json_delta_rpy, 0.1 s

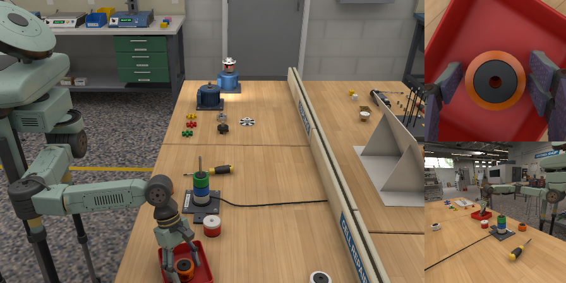R 699 -410 28, 26 -22 -94, -65 -76 0, 72. Base. Camera 838 -1132 848, -7 87 -49, 100 7 -2

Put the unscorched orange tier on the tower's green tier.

{"arm": {"position": {"x": -0.6, "y": 0.6, "z": 3.2}}}
